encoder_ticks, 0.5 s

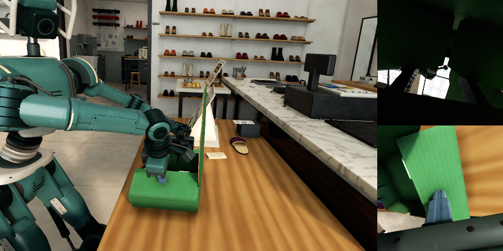R joints 100 45 -110 90 -59 60 -146, 504 -152 117, -1 46 -89, 2 -89 -46, 0. L joints 50 50 -70 77 -18 62 -106, 491 143 88, 5 -100 -8, 100 5 0, 72. Torso joints 354. Base. Camera 675 -894 484, -13 96 -26, 99 15 5
3190,2558,794,3076,1373,2731,383,0,2616,2622,1252,2924,1845,2750,838,72,354,0,0,2048

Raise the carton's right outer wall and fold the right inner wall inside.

3198,2508,790,3063,1387,2723,395,0,2611,2614,1247,2907,1839,2751,832,73,353,0,0,2048
